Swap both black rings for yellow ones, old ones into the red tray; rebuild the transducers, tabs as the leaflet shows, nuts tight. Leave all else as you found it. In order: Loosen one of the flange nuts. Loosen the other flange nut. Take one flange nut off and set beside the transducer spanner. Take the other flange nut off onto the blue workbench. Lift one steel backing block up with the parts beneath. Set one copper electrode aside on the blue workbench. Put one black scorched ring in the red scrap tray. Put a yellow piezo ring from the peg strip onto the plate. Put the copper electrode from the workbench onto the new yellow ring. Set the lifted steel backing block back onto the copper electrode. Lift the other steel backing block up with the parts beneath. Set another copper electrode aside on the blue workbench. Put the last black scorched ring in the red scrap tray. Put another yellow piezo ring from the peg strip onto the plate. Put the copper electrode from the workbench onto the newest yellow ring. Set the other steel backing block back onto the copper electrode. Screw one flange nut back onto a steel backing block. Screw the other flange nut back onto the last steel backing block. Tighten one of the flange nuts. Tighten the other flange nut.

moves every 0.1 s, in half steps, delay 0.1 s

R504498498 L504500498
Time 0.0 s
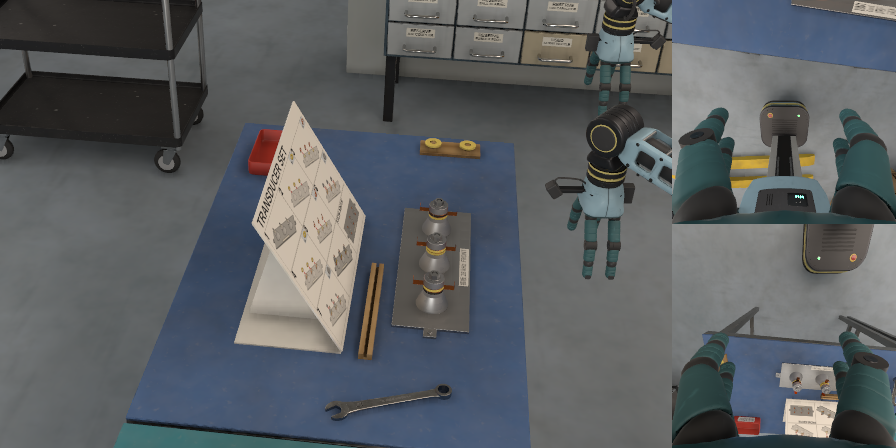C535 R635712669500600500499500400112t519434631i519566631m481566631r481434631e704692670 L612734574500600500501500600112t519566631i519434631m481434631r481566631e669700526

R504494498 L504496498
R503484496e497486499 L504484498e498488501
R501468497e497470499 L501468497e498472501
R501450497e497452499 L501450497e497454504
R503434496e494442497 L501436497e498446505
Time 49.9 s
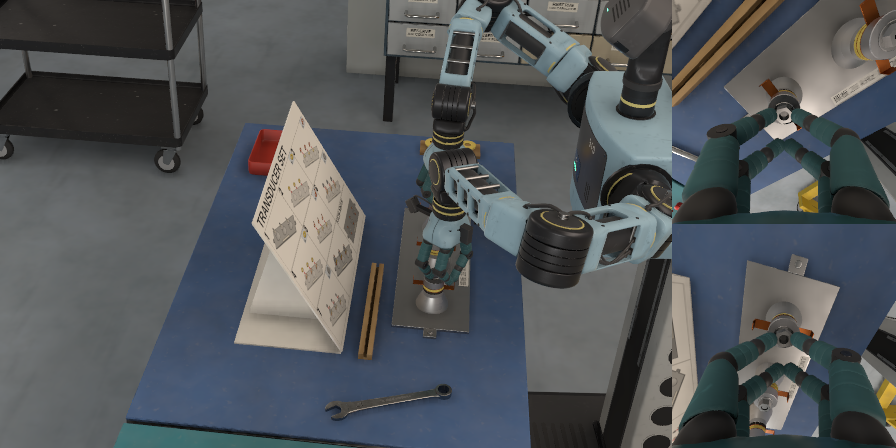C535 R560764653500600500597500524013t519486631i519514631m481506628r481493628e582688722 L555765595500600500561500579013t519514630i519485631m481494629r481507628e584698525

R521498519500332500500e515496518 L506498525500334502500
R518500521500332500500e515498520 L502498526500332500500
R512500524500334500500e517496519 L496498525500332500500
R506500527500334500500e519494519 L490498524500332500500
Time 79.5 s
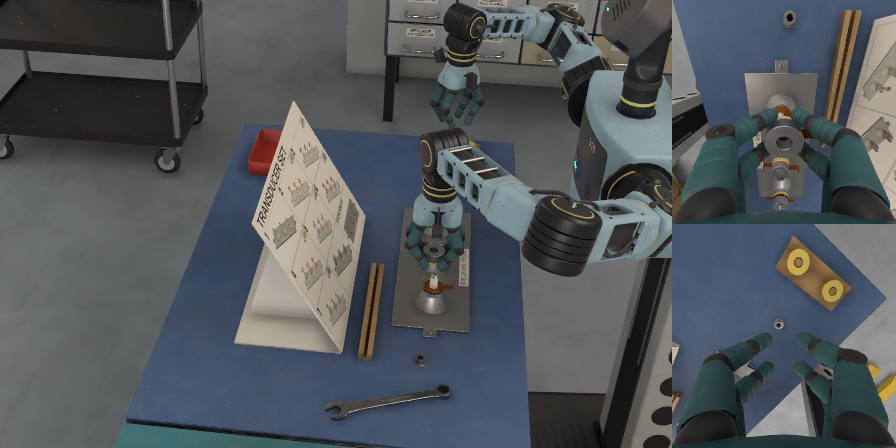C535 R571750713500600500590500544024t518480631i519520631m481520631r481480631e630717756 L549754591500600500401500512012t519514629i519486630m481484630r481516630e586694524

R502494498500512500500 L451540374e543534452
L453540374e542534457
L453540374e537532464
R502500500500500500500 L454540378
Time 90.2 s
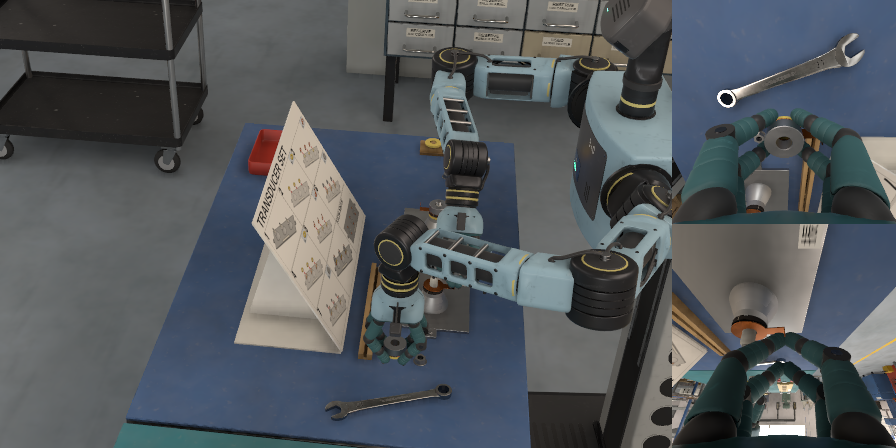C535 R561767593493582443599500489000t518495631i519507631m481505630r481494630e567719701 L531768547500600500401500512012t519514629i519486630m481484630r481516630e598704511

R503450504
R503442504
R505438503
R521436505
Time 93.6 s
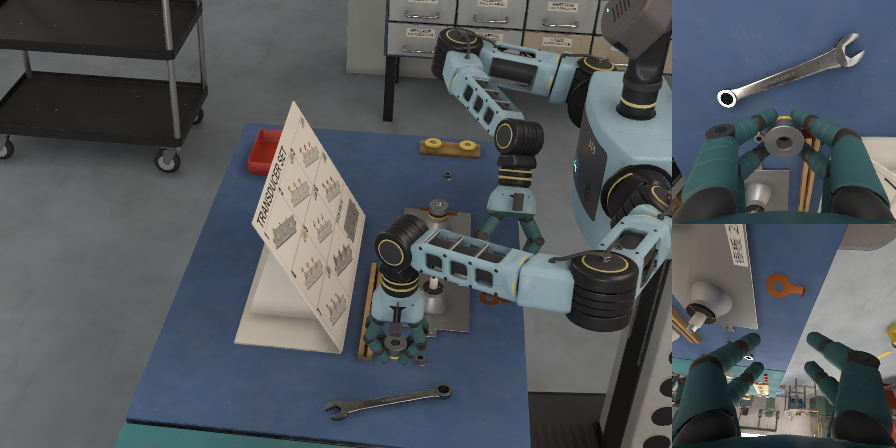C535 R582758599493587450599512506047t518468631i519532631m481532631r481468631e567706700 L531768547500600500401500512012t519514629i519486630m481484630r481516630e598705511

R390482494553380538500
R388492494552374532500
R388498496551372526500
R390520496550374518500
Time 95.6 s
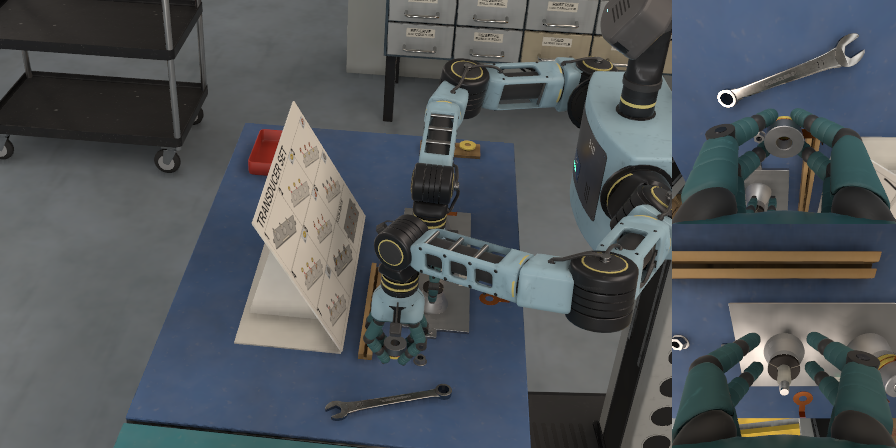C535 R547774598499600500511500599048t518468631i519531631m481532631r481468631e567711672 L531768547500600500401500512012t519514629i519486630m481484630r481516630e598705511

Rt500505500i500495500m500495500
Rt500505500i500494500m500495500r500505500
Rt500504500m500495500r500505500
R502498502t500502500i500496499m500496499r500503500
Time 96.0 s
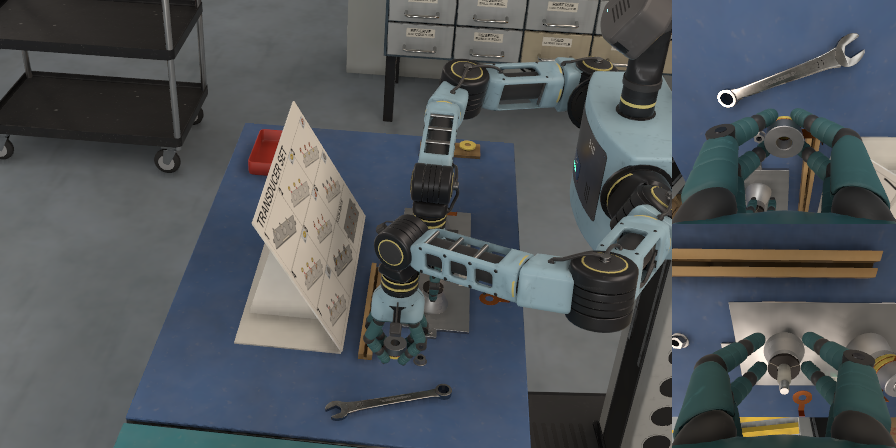C535 R547774598500600500510500600036t518474631i519526631m481527631r481473631e567711671 L531768547500600500401500512012t519514629i519486630m481484630r481516630e598705511

Rt500504499i500493498m500492498r500507498
R502496502t500505498i500491497m500490497r500510497
R502482502
R502466502t500498501i500504501m500498500r500502500
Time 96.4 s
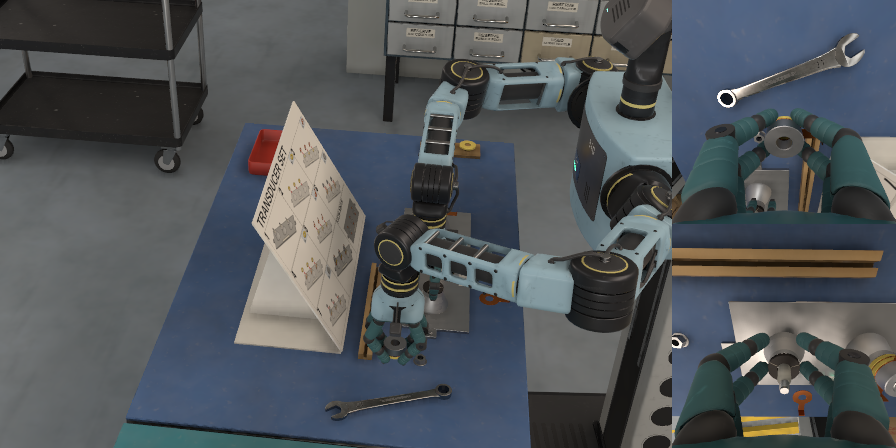C535 R547774598500600500510500600024t518479630i519519630m481525631r481475631e567711671 L531768547500600500401500512012t519514629i519486630m481484630r481516630e598705511

R502450502r500502501
R502440502m500497500r500503501
R501428504m500496500
R500420512r500504499
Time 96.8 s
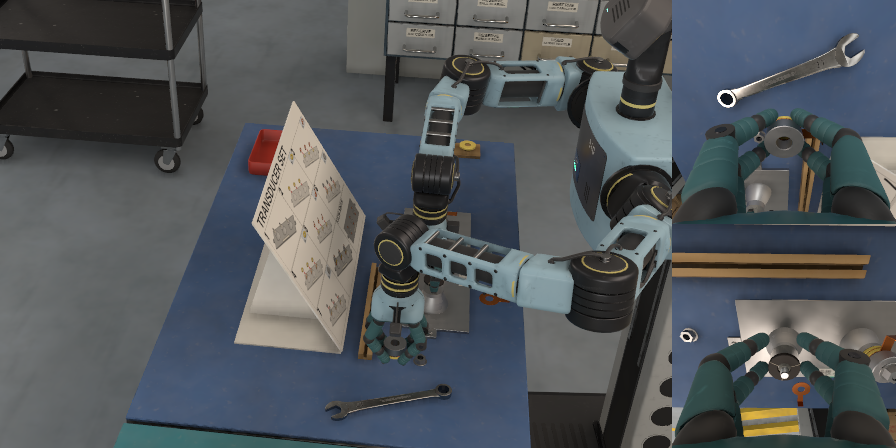C535 R547767598500600500510500600029t518477631i519522631m481526631r481474632e568707672 L531768547500600500401500512012t519514629i519486630m481484630r481516630e598705511

R494422550499502506500m500495499r500505499
R487434595500502512500
R482458639503502518500m500494499r500506499
R478480666503500520500
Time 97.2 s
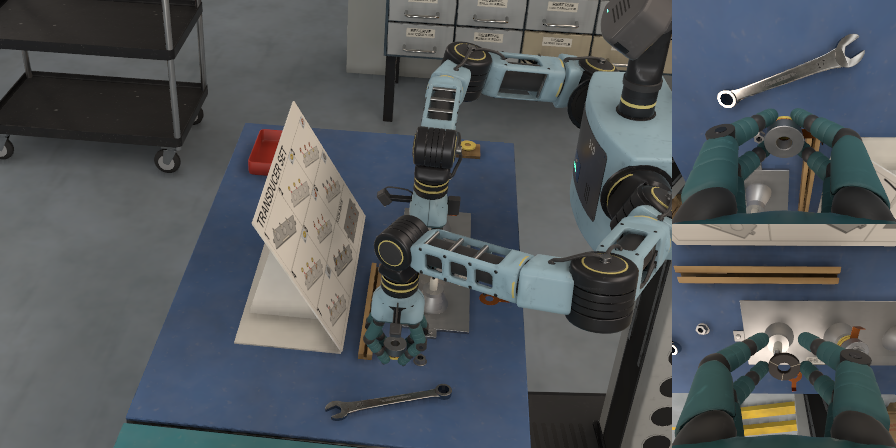C535 R546757603498600500510501599030t518477631i519523631m481525632r481475632e567703677 L531768547500600500401500512012t519514629i519486630m481484630r481516630e598705511

R476496678504500522500m500493498r500506498
R475504680504500522500r500507498
R475508682506502521500
R475510682506502521500m500493498
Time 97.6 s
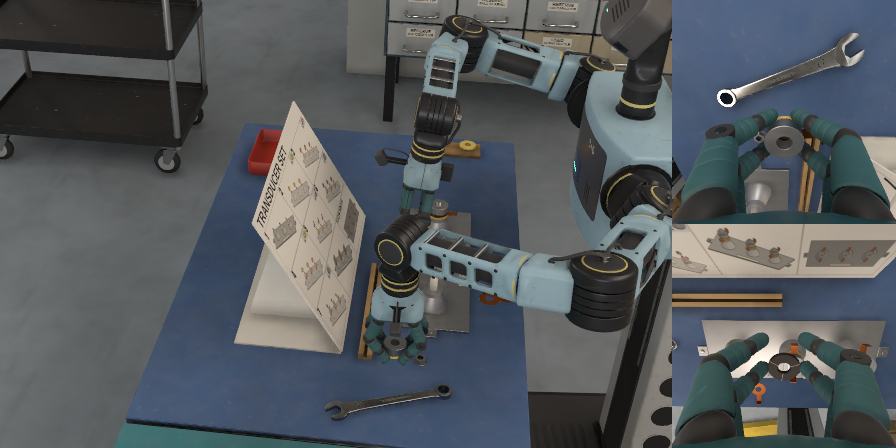C535 R542754628486599500511501599030t518477631i519523631m481525632r481475632e569700702 L531768548500600500401500512012t519514629i519486630m481484630r481516630e598705511

R477510682506502521500m500492498r500508498
R477510682506502523500
R475510682506502523500e597520632
R473510681506502523500m500491498r500509497e607524622
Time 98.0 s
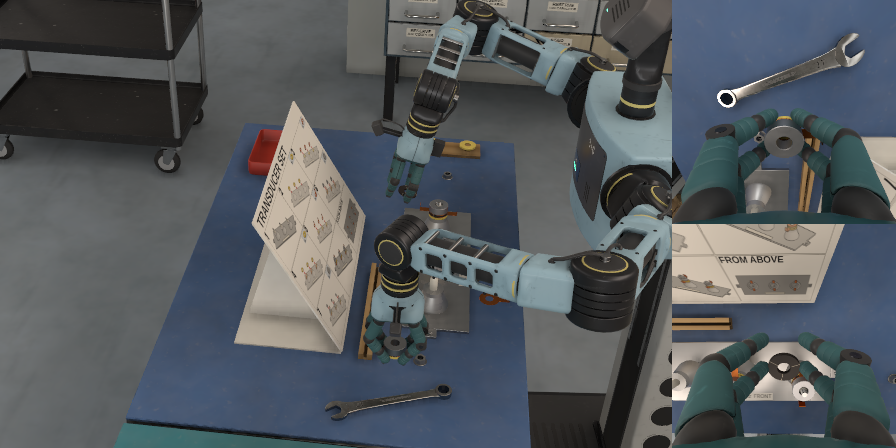C535 R537756655475597502511501599030t518477631i519523631m481525631r481475632e579702725 L531768547500600500401500512012t519514629i519486630m481484630r481516630e598705511

R460510677504502524500e606528602
R443510669504500524500
R415508652504500524500m500490498r500510498
R390506635506502523500
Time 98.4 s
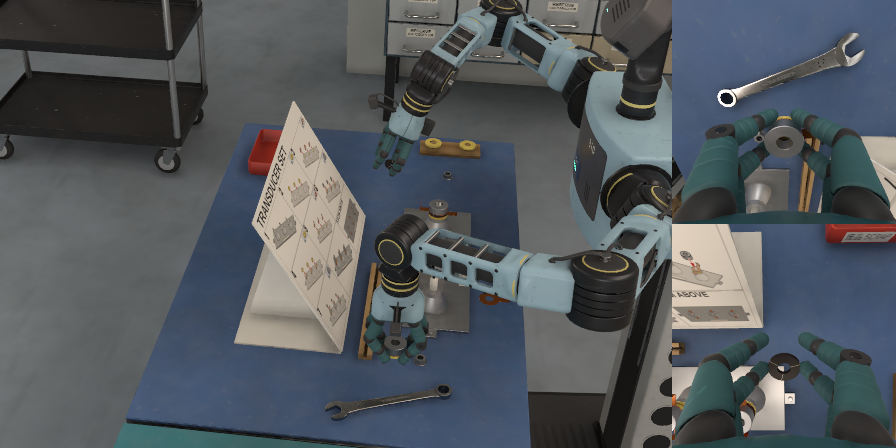C535 R531757681463593504512501599030t518477631i519523631m481525631r481475631e595706743 L531768548500600500401500512012t519514629i519486630m481484630r481516630e598705511

R369504619506502523500
R358502608506502523500m500489497
R351502603504502524500r500511497
R348500600504500526500m500488497e461502474
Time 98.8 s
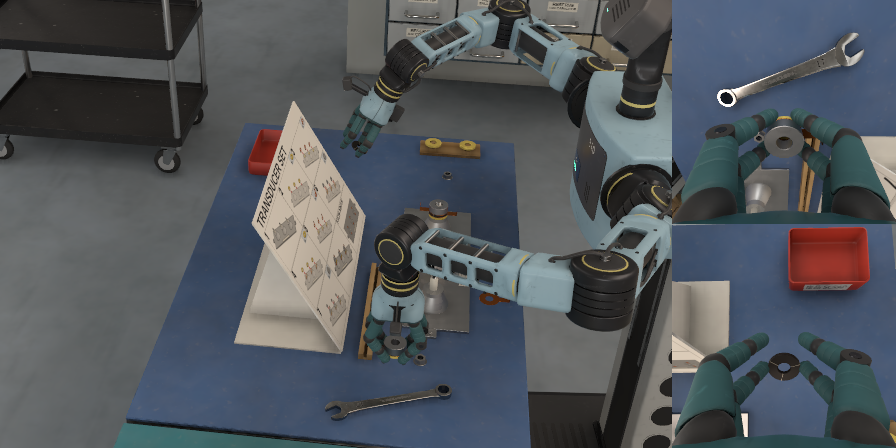C535 R510758702452587506513500599030t518477631i519523631m481525631r481475631e597710745 L531768548500600500401500512012t519514629i519486630m481484630r481516630e598705511

R348502600504500526500e452504465
R350504598504500526500
R361520590504502524500m500488497r500512497
R377536579504502522500
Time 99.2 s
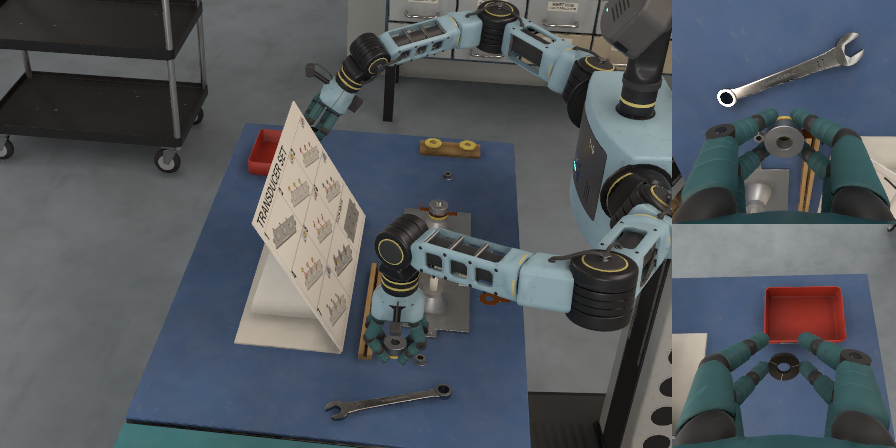C535 R487758717442582507513501599030t518477631i519523631m481525631r481475631e589711739 L531768548500600500401500512011t519514629i519486630m481484630r481516630e598705511

R412552559503502518500
R447558537m500487496
R477546518r500513497
R491528508503500506500
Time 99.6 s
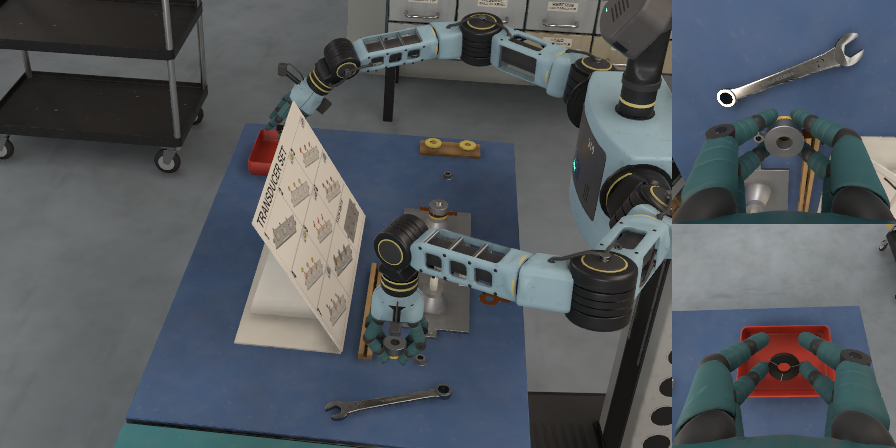C535 R473764725437577508513501599030t518477631i519523631m481524631r481475631e584715734 L531768548500600500401500512011t519514629i519486630m481484630r481516630e598705511

Rm500487496
Rr500514496
Rm500486496
hold
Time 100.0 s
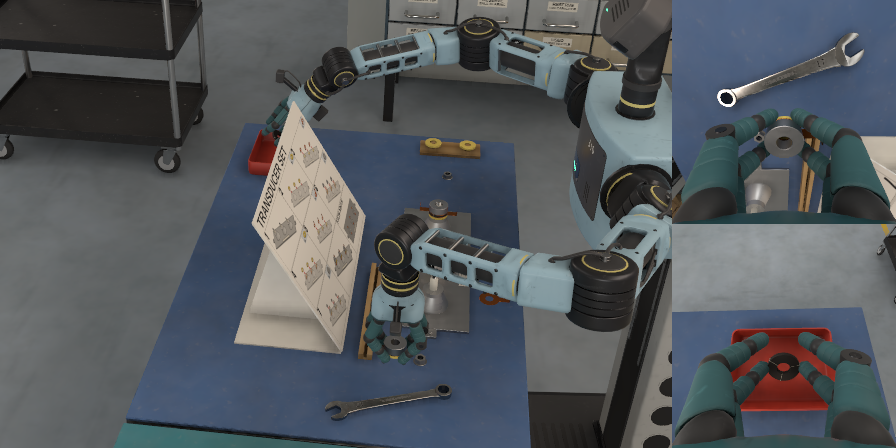C535 R472768726435576509513500599030t518477631i519523631m481524631r481475631e583716733 L531768548500600500401500512011t519514629i519486630m481484630r481516630e598705511

Rr500515496
hold
hold
R504498497
Rm500485496r500516495
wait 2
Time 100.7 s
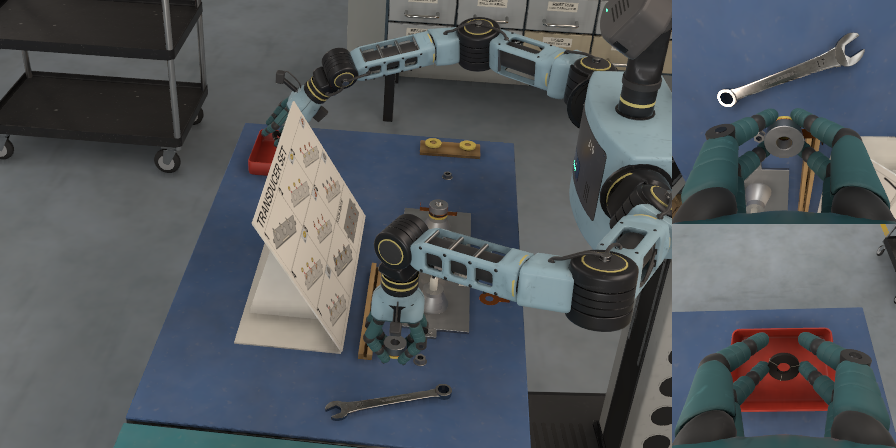C535 R472768726435576509513500599030t518477631i519523631m481524631r481475631e583716733 L531768548500600500401500512011t519514629i519486630m481484630r481516630e598705511

Rr500516495
hold
Rm500484496r500517495
R502502498
R501508496
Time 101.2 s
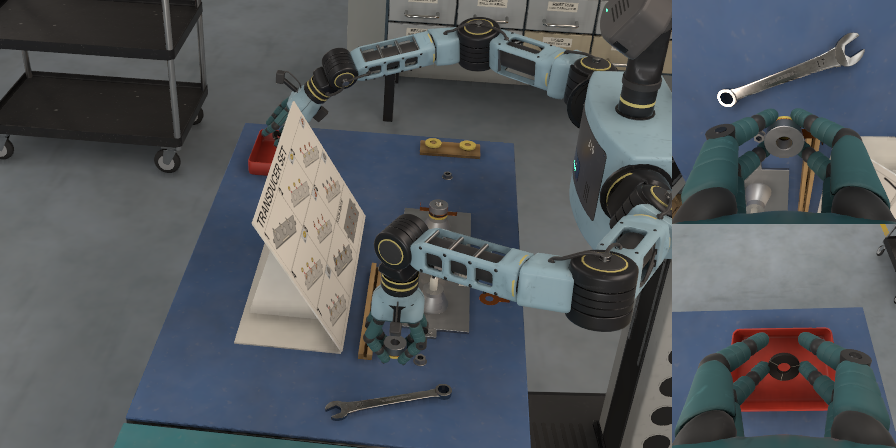C535 R472768726435576509513500599030t518477631i519523631m481524631r481476631e583716733 L531768548500600500401500512011t519514629i519486630m481484630r481516630e598705511

R501516494500498500500
R501524496m500483495
R504530497r500517495
R504534499
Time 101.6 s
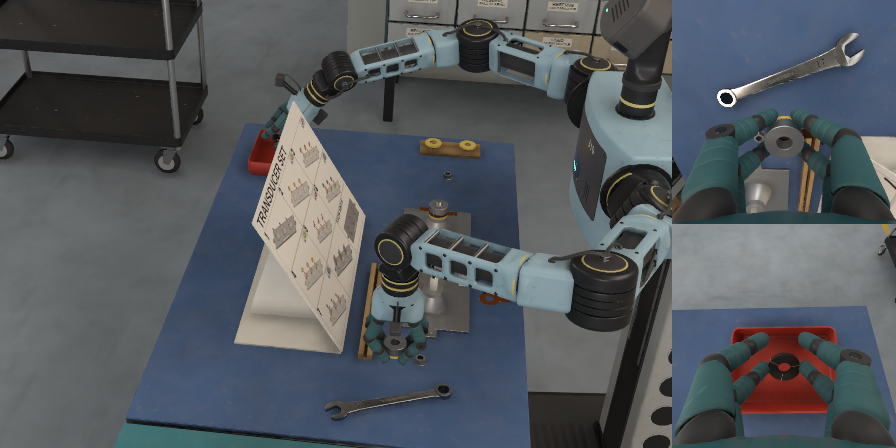C535 R472771725435576508513500599030t518477631i519523631m481524632r481476631e583718733 L531768548500600500401500512011t519514629i519486630m481484630r481516630e598705511

R504534499
R502532500m500482494
R502524500
Rr500518494
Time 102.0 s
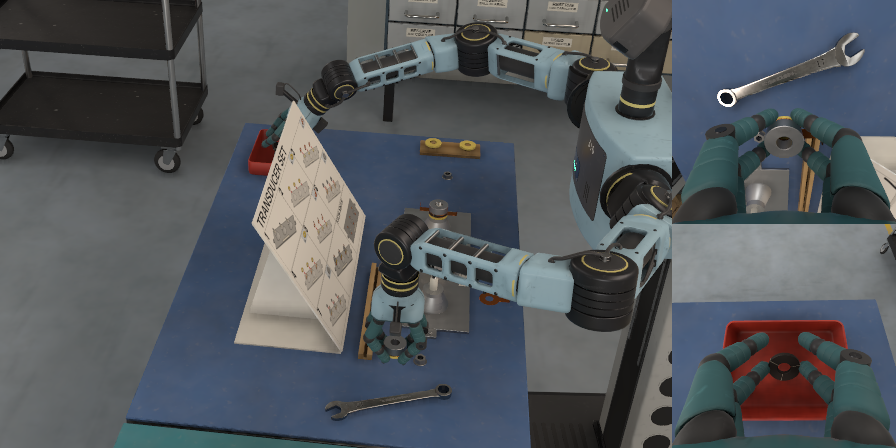C535 R472776725435576508512500599030t518477631i519523631m481524632r481476631e582719732 L531768548500600500401500512011t519514629i519486630m481484630r481516630e598705511

Rm500482494
hold
Rm500481494
hold
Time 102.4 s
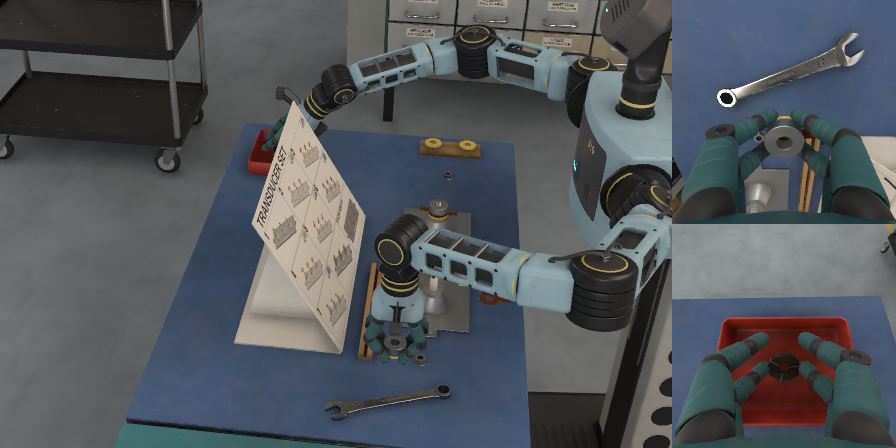C535 R472778725435576508512500599030t518477631i519523631m481524631r481476631e582720732 L531768548500600500401500512011t519514629i519486630m481484630r481516630e598705511

hold
Rt500492500i500509500m500490495r500509496
Rm500492495r500508496
Rt500493500m500493496r500507497
Rm500494497r500506497
Rm500495498r500505498
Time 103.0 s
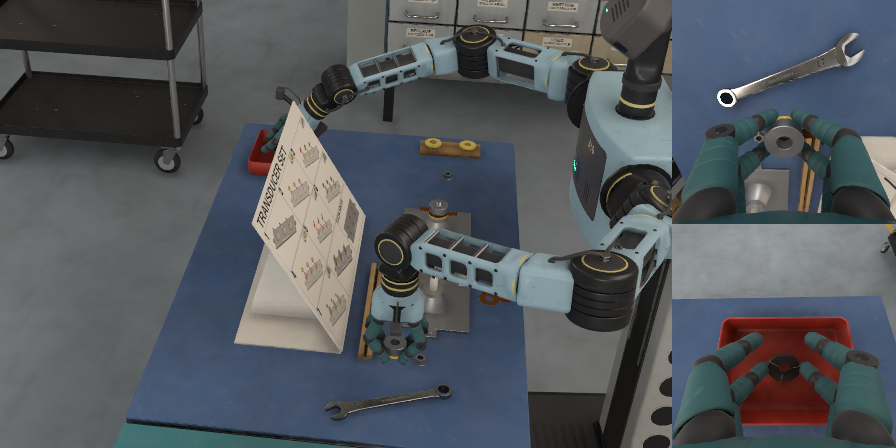C535 R472778725435576508512500599045t518470631i519530631m481525629r481475630e582720732 L531768548500600500401500512011t519514629i519486630m481484630r481516630e598705511

Rm500496499r500503499
Rm500498500r500502499
Rm500499500r500501500
R502490500m500500501r500501500
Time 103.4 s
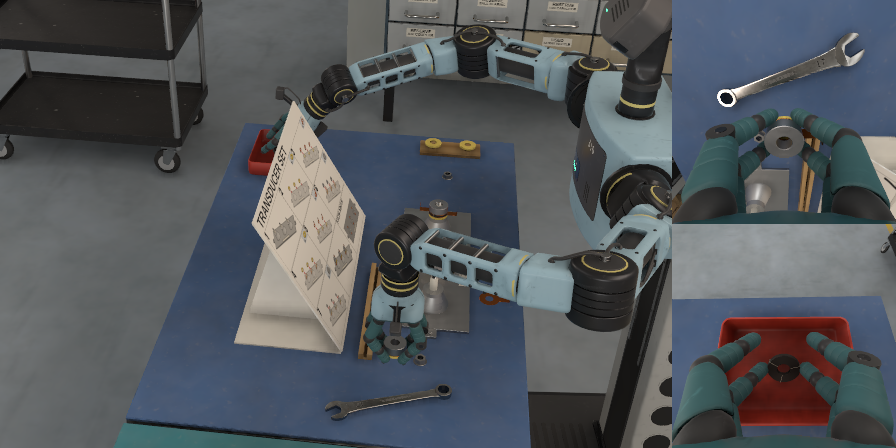C535 R472778725435576508512500599047t518468631i519531631m481525629r481474630e582720732 L531768548500600500401500512011t519514629i519486630m481484630r481516630e598705511

R502476500m500501501r500499501
R504460499m500502501r500499501
R504450499m500502501r500498501
R504440501m500504501r500496501
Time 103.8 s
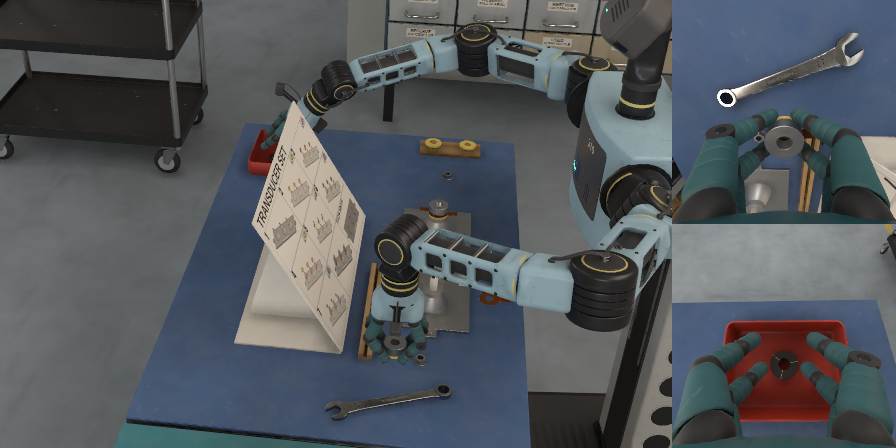C535 R472774725435576508512500599047t518468631i519531631m481527630r481473630e582719732 L531768548500600500401500512011t519514629i519486630m481484630r481516630e598705511

R502430502m500504500r500496500
R525436504499500496500
R562454510498500486500m500502500r500498500
R606480519498500476500
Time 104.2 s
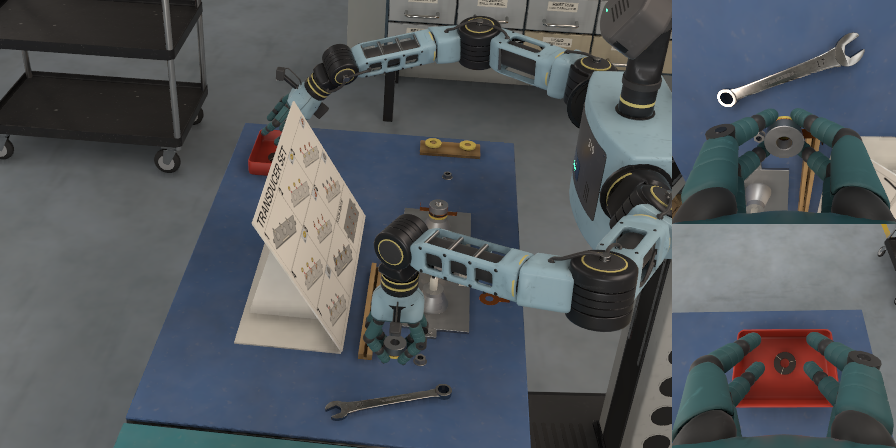C535 R473765725436576508512500599047t518468631i519531631m481531631r481469631e583716734 L531768548500600500401500512011t519514629i519486630m481484630r481516630e598705511

R638500524497500468500
R654512527496498464500e583488563
R662520526496498460500
R664522526495498458500
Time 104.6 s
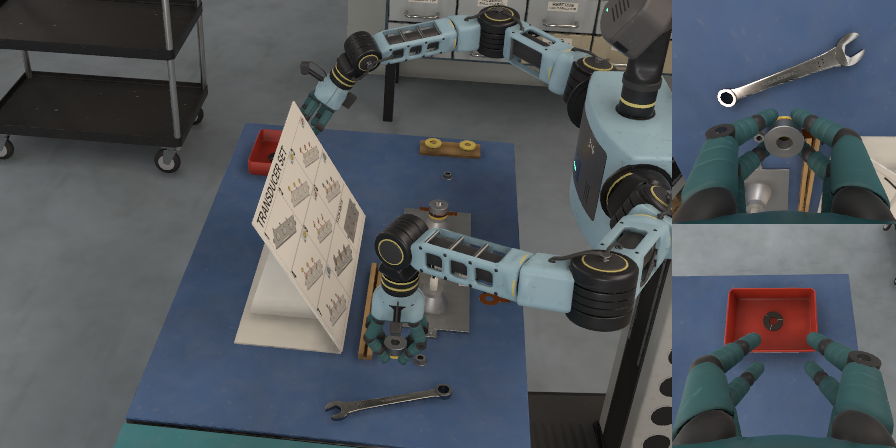C535 R493764728447585507512499599047t518468631i519531631m481531631r481469631e594713743 L531768548500600500401500512011t519514629i519486630m481484630r481516630e598705511

R666524525495498458500
R665524528495498458500
R665524528493500459500
R667524527493500457500
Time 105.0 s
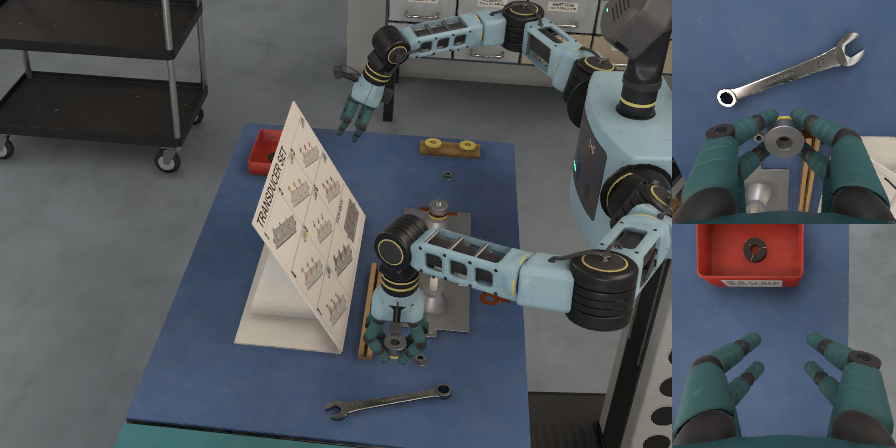C535 R517768732465593505511499599047t518468631i519531631m481531631r481469631e608714751 L531768548500600500401500512011t519514629i519486630m481484630r481516630e598705511

R667524527495500456500
R660524526495498458500
R650522524496498460500
R631518521496498466500
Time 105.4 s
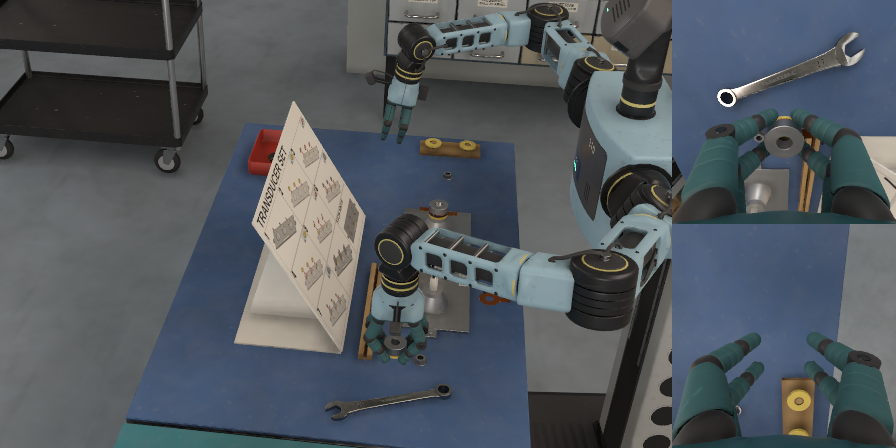C535 R542772736484599502511500599047t518468631i519531631m481531631r481469631e623716755 L531768548500600500401500512011t519514629i519486630m481484630r481516630e598705511

R606516517495500472500
R575510512497500480500
R546506507
R523502502499500492500
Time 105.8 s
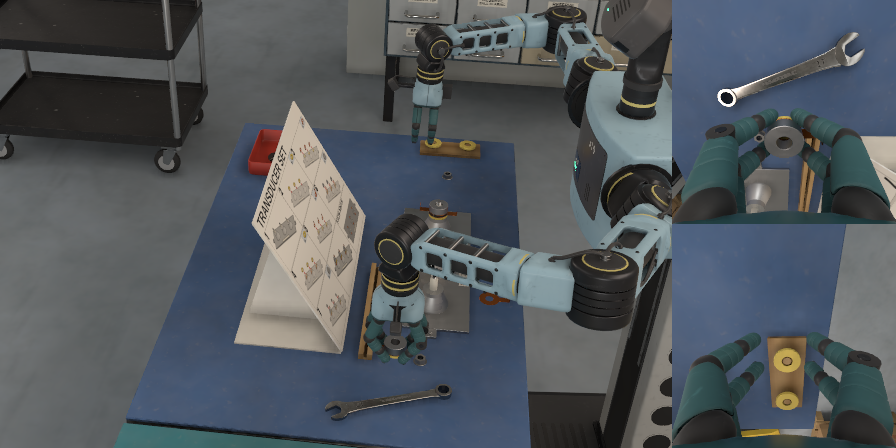C535 R558774739497600500510500599047t518468631i519531631m481531631r481469631e633717756 L531768548500600500401500512011t519514629i519486630m481484630r481516630e598705511

hold
R504500501
hold
hold
hold
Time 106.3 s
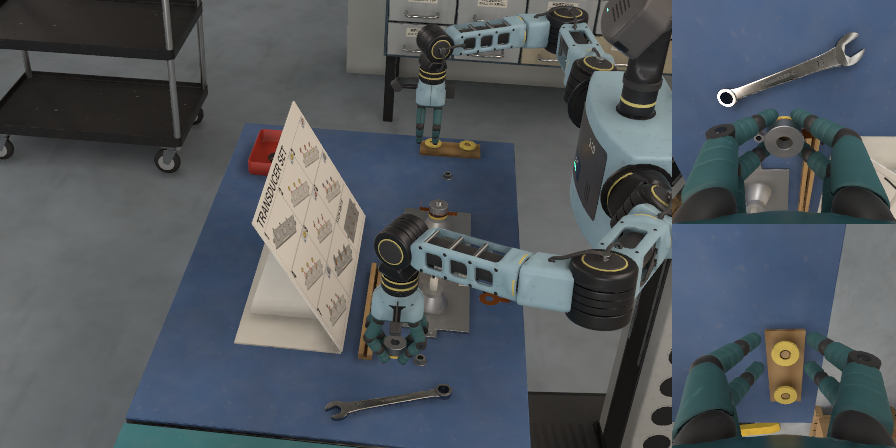C535 R559774739500600500510500599047t518468631i519531631m481531631r481469631e634718756 L531768548500600500401500512011t519514629i519486630m481484630r481516630e598705511

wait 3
R498508500
R496516501
R496524501
R498526500
R500524502
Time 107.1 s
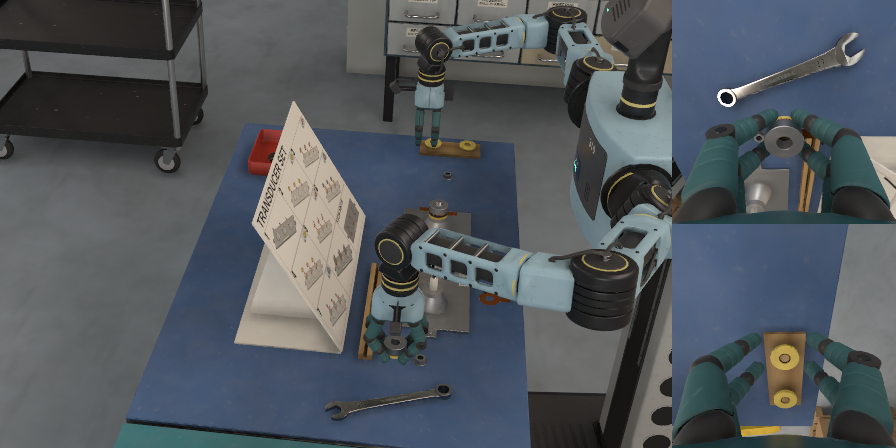C535 R559776739500600500510500599047t518468631i519531631m481531631r481469631e633718756 L531768548500600500401500512011t519514629i519486630m481484630r481516630e598705511

R502522500
hold
R502508500
hold
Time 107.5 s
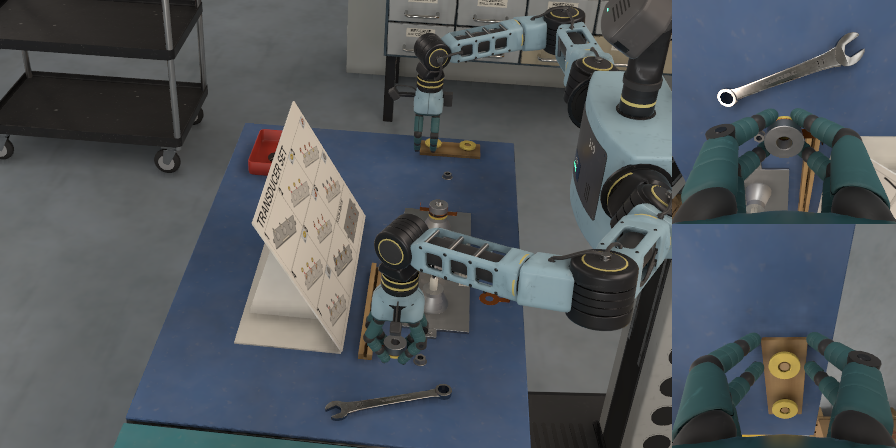C535 R559780739500600500510500599047t518468631i519531631m481531631r481469631e633718756 L531768548500600500401500512011t519514629i519486630m481484630r481516630e598705511

hold
hold
Rt500505500i500496500m500495500r500505500
hold
Rt500505500i500495500m500495500r500505500
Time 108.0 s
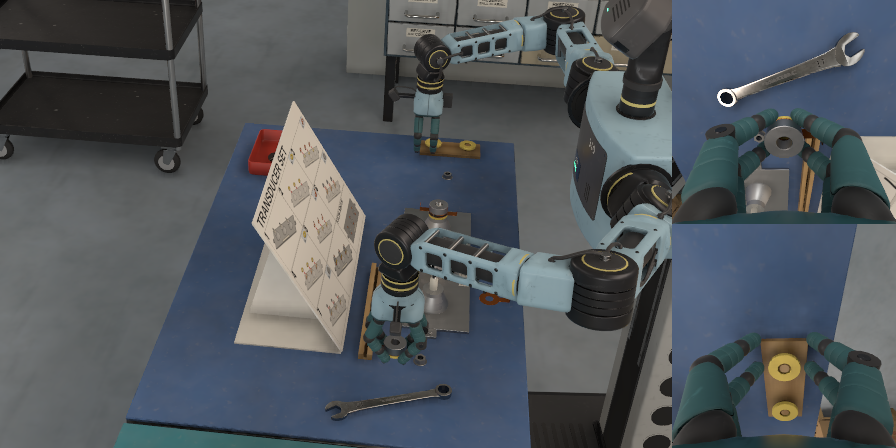C535 R559780739500600500510500599046t518469631i519531631m481531631r481470631e633718756 L531768548500600500401500512011t519514629i519486630m481484630r481516630e598705511

Rt500505500i500496500m500495500r500505500
Ri500496500m500496500
Rt500502499m500497499r500503499
Rt500503499i500493499m500492498r500508498
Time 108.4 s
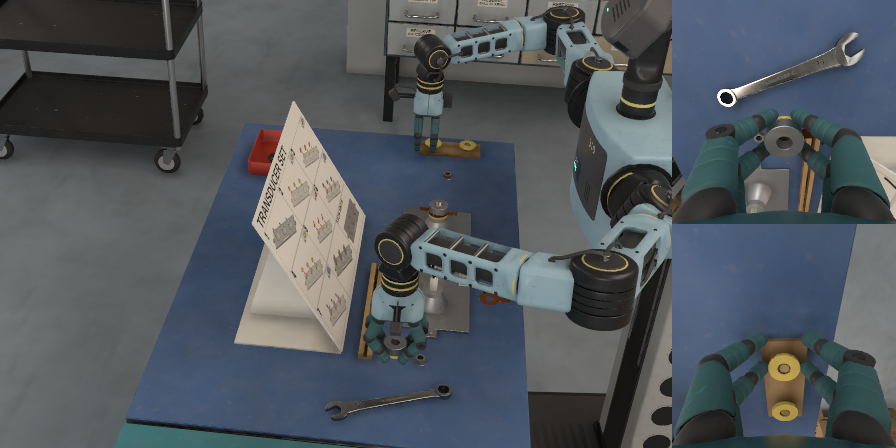C535 R559780739500600500510500599034t518476631i519526631m481526631r481474631e633718756 L531768548500600500401500512011t519514629i519486630m481484630r481516630e598705511

Rt500504498i500492498m500490497r500510497
hold
Rr500509498
Rt500501500m500491498
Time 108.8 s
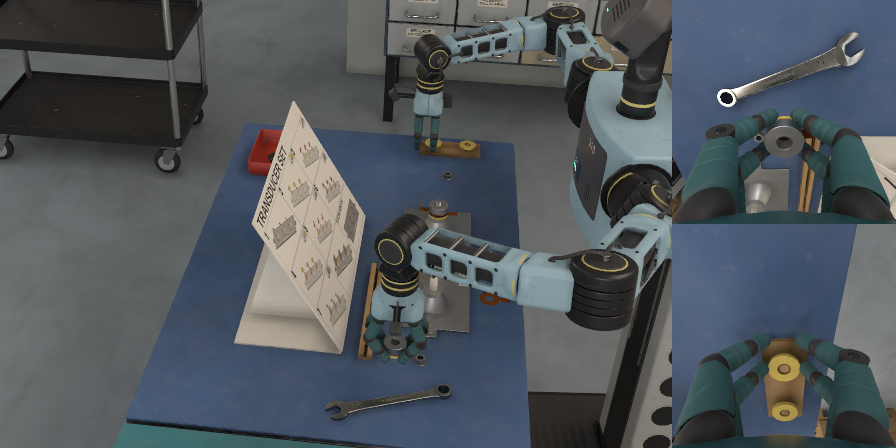C535 R558780739500600500510500599023t518480629i519519629m481525631r481475631e633718756 L531768548500600500401500512011t519514629i519486630m481484630r481516630e598705511

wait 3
R502496500t500496502i500506502m500498500r500502500
R502484500m500497501
R502464498r500503501
R501434494m500496500r500504500
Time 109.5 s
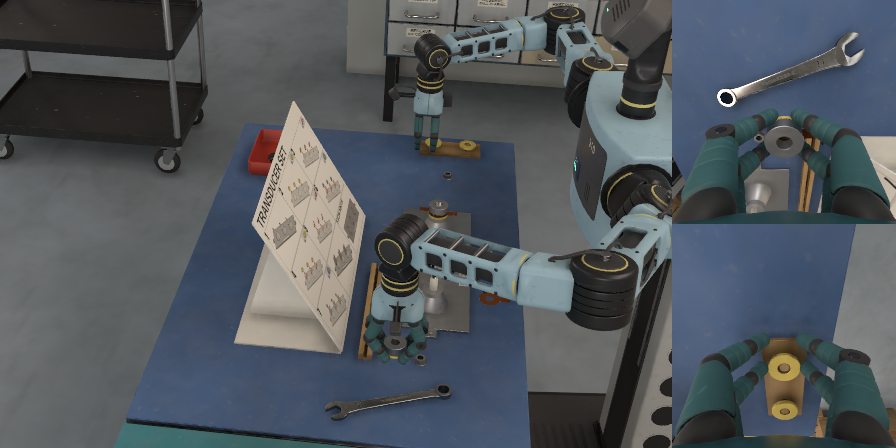C535 R559779740500600500510500599028t518477631i519522630m481526632r481474631e633718756 L531768548500600500401500512011t519514629i519486630m481484630r481516630e598705511

R501408482m500495499r500505500
R498390454
R497390419m500494499r500506499
R493414382
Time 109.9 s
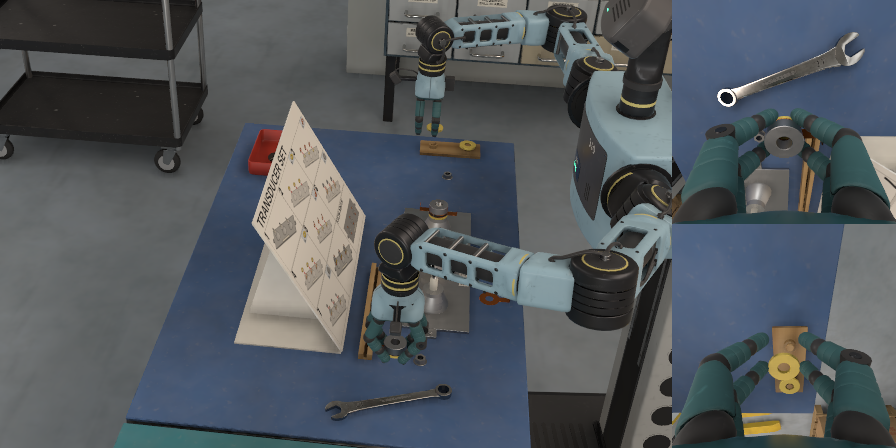C535 R558766736499600500510500599030t518477631i519523631m481525632r481474632e633717756 L531768548500600500401500512011t519514629i519486630m481484630r481516630e598705511

R492446353m500494498
R491474335m500493498r500507498e406470483 Le500500500
R490490327500500500500
R490496325r500508498
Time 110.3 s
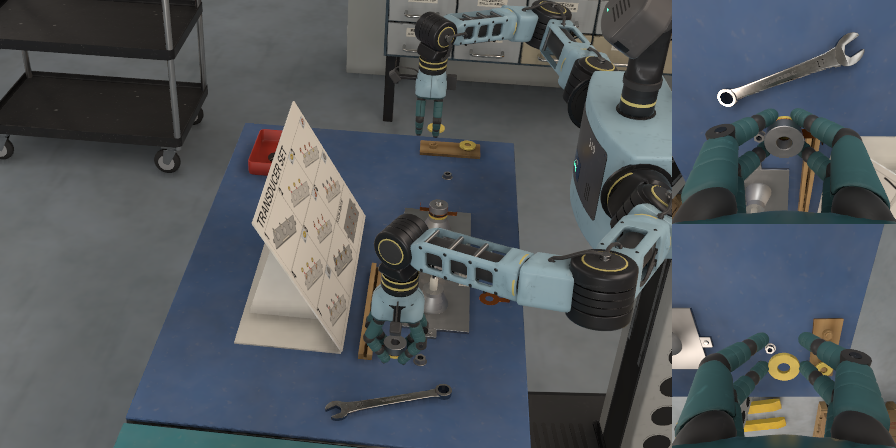C535 R556758715500600500510500599030t518477631i519523631m481525632r481475632e623714755 L531768548500600500401500512011t519514629i519486630m481484630r481516630e598705511

R492500325m500493498 L502498500
R491500323m500492498r500508497
R491502323r500509497e367464420
R491500323e369464404
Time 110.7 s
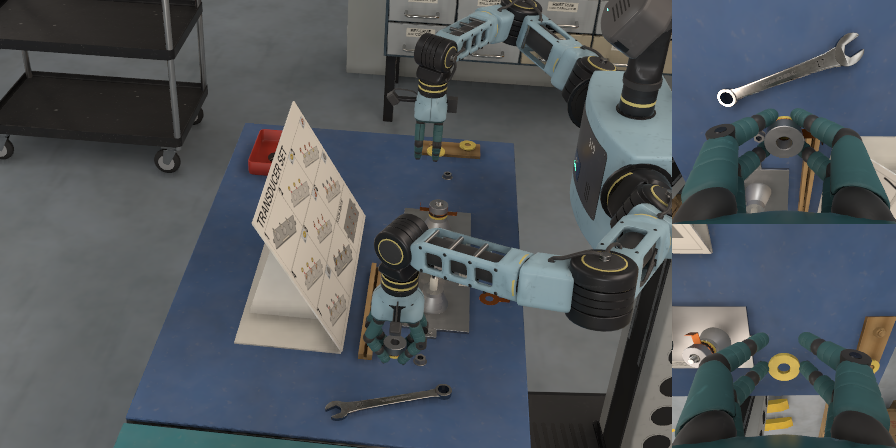C535 R554757689500600501511499599030t518477631i519523631m481525632r481475631e605709749 L531768548500600500401500512011t519514629i519486630m481484630r481516630e598705511

R491500323m500491498e377466394
R491500323m500491497r500509497e383472377
R491502323m500490497e393478368
R491502323r500510497e406482357
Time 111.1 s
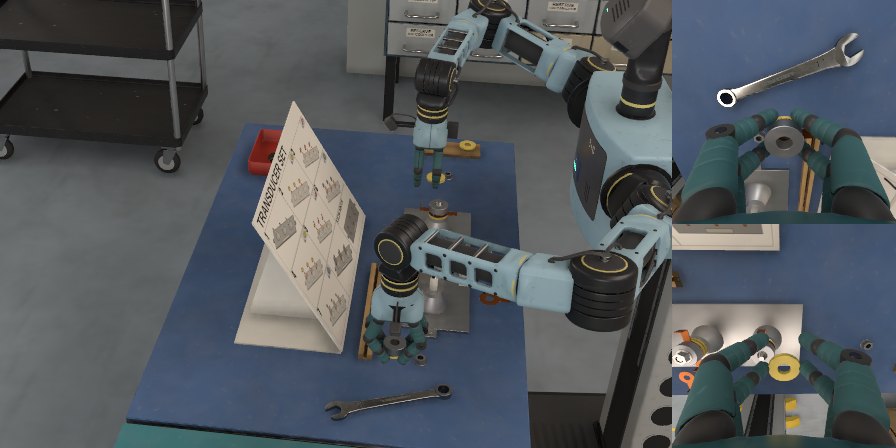C535 R552757663500600501510499599030t518477631i519523631m481525631r481475631e586704734 L531768548500600500401500512011t519514629i519486630m481484630r481516630e598705511

R491502323r500510498
R491500323m500490497r500511498
R491500323m500489497
R491500323
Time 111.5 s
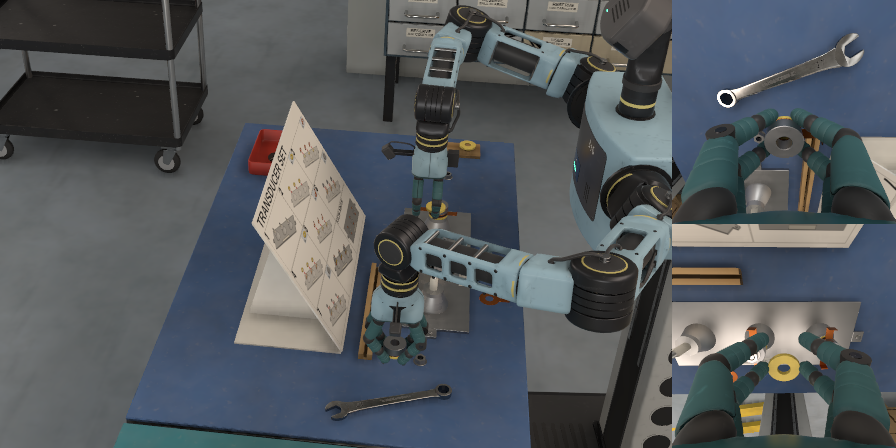C535 R550758636500600502510498599030t518477631i519523631m481525631r481475631e572701712 L531768547500600500401500512011t519514629i519486630m481484630r481516630e598705511

R492502325r500512497
R493508335m500488497
R494516351
R497528385r500513497
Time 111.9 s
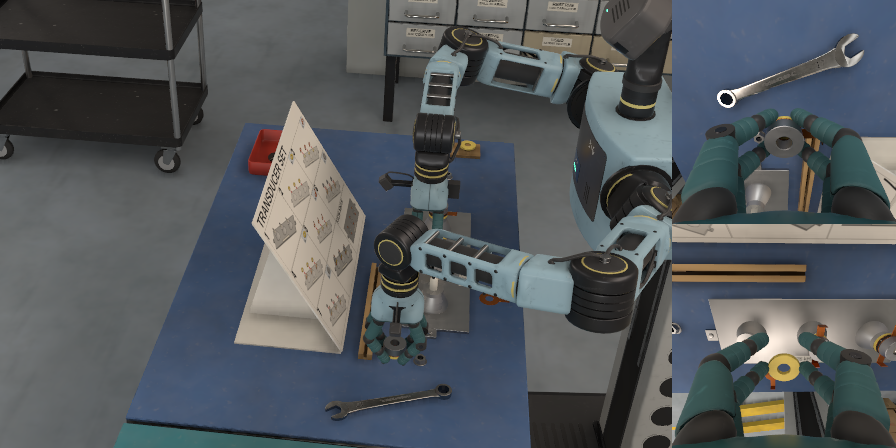C535 R548758610501600501510498599030t518477631i519523631m481525631r481475631e567701687 L531768547500600500401500512011t519514629i519486630m481484630r481516630e598705511

R499536421
R501530457m500487497
R501520482r500514497
hold
